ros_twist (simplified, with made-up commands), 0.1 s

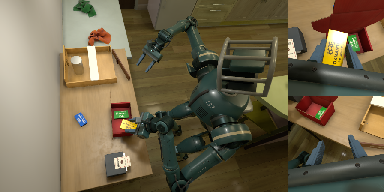R 389 -255 987, 56 48 -68, 66 -75 1, 57. L 498 91 979, 63 -28 -73, -40 -92 1, 46. Base. Camera 582 374 1817, -18 -46 -87, -98 13 14

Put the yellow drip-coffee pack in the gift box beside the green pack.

right_twist: {linear: {x: 0.000, y: 0.000, z: 0.000}, angular: {x: 0.00, y: 0.00, z: 0.00}}
right_gripper: {position: 0.057}
left_twist: {linear: {x: 0.065, y: -0.124, z: -0.109}, angular: {x: 0.12, y: 0.60, z: 0.78}}
left_gripper: {position: 0.043}
cmd_vel: {linear: {x: 0.000, y: 0.000}, angular: {z: 0.00}}
